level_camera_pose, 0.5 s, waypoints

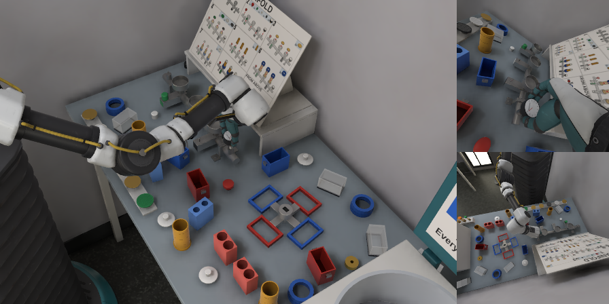R 8 1075 1031, -1 100 0, -34 0 94, 37, tips 15 19 124, 24 71 126, 6 72 125, -10 42 56, -22 42 50. Base. Camera 1186, 0 74 67, 100 0 0
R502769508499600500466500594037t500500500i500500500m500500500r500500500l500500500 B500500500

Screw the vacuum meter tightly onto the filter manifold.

R502772508500600500466500594023t501513498i499493499m500496499r500499500l501499500
